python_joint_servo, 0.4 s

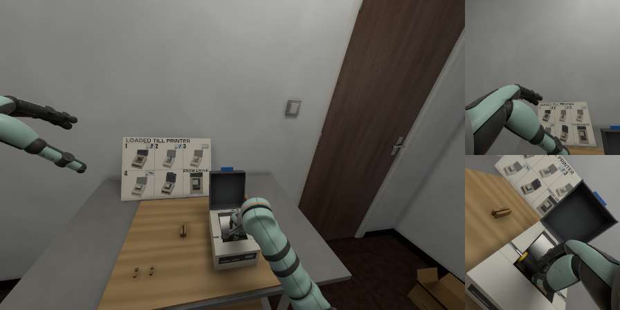R joints 25 28 6 125 63 -133 80, 479 -318 892, 2 2 -100, 94 -34 1, 9, tips 13 31 103, 18 52 105, 3 52 104. L joints 96 55 -38 125 79 -93 133, 474 10 1265, 37 -70 -61, -91 -13 -40, 81, tips 13 10 103, 18 -89 104, 3 -89 105. Torso joints 211. Base. Camera 157 -49 1368, 75 -53 -40, -54 -84 9
right.servo_j([0.434, 0.484, 0.100, 2.173, 1.094, -2.324, 1.392])
right.gripper.move(0.009)
right.move_thumb(0.013, 0.031, 0.103)
right.move_index(0.018, 0.052, 0.105)
right.move_middle(0.003, 0.052, 0.104)
left.servo_j([1.674, 0.963, -0.660, 2.174, 1.377, -1.616, 2.319])
left.gripper.move(0.081)
left.move_thumb(0.013, 0.010, 0.103)
left.move_index(0.018, -0.089, 0.104)
left.move_middle(0.003, -0.089, 0.105)
torso.move(0.211)
base.move(0.000, 0.000, 0.000)

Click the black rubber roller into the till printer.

right.servo_j([0.449, 0.477, 0.112, 2.181, 1.134, -2.380, 1.420])
right.gripper.move(0.000)
right.move_thumb(0.020, 0.069, 0.077)
right.move_index(0.016, 0.024, 0.091)
right.move_middle(0.004, 0.038, 0.097)
left.servo_j([1.682, 0.965, -0.660, 2.177, 1.383, -1.622, 2.325])
